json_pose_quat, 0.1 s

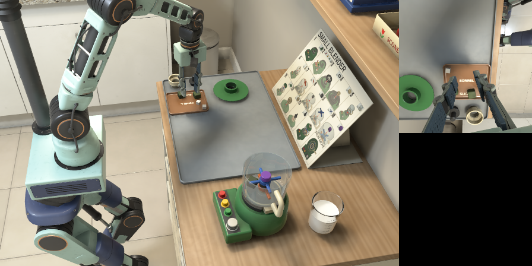R 409 245 114, -1 -1 -100, -96 -28 1, 39. Base. Camera 246 -964 1080, 12 71 -70, 99 -16 0
{"arm": {"position": [0.409, 0.245, 0.114], "rotation": [0.005, 0.799, -0.602, -0.003], "gripper": 0.039}, "base": [0.000, 0.000, 0.000]}

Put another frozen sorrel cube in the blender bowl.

{"arm": {"position": [0.396, 0.299, 0.094], "rotation": [0.001, 0.777, -0.629, -0.005]}}
